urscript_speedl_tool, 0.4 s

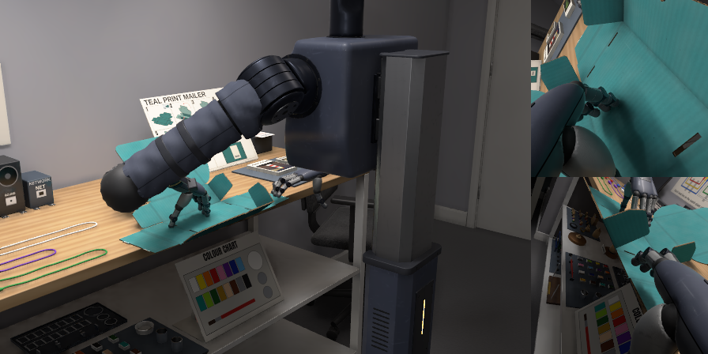R 101 564 1643, -27 93 -23, -87 -34 -36, 96, tips 15 -36 106, 21 129 107, 4 131 108, -13 131 104, -31 125 83. L -207 544 1479, -17 97 19, -69 2 -73, 96, tips 14 13 122, 21 -105 124, 5 -107 125, -13 -107 122, -28 -103 103. Base. Camera 1418, 0 28 96, 100 1 0

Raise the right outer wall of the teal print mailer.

speedl(in_tool([0.029, -0.001, 0.011, -0.15, -0.01, 0.15]), a=5) # right
rq_move(0) # right
set_thumb([0.000, 0.000, 0.000]) # right
set_index([0.000, 0.000, 0.000]) # right
set_middle([0.000, 0.000, 0.000]) # right
set_ring([0.000, 0.000, 0.000]) # right
set_little([0.000, 0.000, 0.000]) # right
speedl(in_tool([0.000, 0.000, 0.000, 0.00, 0.00, 0.00]), a=5) # left
rq_move(18) # left
set_thumb([0.000, 0.000, 0.000]) # left
set_index([0.000, 0.000, 0.000]) # left
set_middle([0.000, 0.000, 0.000]) # left
set_ring([0.000, 0.000, 0.000]) # left
set_little([0.000, 0.000, 0.000]) # left
set_base([0.000, 0.000, 0.000])
